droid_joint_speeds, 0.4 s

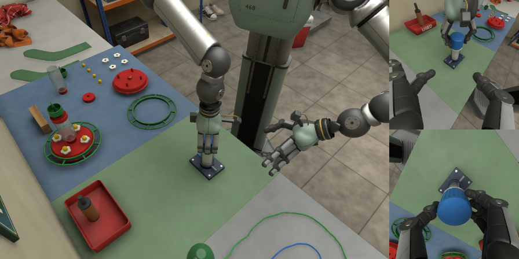R joints 99 8 -111 81 -71 13 142, 556 -14 143, -1 1 -100, 93 37 -1, 56, tips 0 -36 145, 23 29 146, 0 37 147, -23 29 146. L joints 33 58 -30 109 -64 14 139, 521 167 206, 19 -80 -58, -97 -24 1, 75, tips 0 47 145, 23 -100 131, 0 -45 147, -23 -100 131. Torso joints 834. Base. Camera 1077 196 862, -58 -29 -76, -45 89 0

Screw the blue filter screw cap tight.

[0.19, -0.07, -0.30, 0.08, 0.30, 0.19, -1.72, 0.43, 0.000, -0.022, -0.001, 0.000, 0.028, 0.000, 0.000, 0.016, -0.001, 0.000, 0.030, 0.000, 0.00, 0.00, 0.00, 0.00, 0.00, 0.00, 0.00, 0.40, 0.000, 0.000, 0.000, 0.000, 0.000, 0.000, 0.000, 0.000, 0.000, 0.000, 0.000, 0.000, -0.001, 0.000, 0.000, 0.000]
